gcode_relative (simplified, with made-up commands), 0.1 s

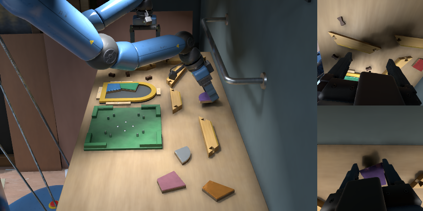R 699 -13 44, 46 -8 -88, -12 -99 3, 64. L 567 351 110, 0 0 -100, 95 -30 0, 94. Base. Camera 168 -1032 668, 27 82 -51, 95 -32 -1

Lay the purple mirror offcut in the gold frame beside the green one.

T1 G91 G1 X-9.9 Y5.4 Z8.3 A-1.9 B3.0 C6.7 S56.0
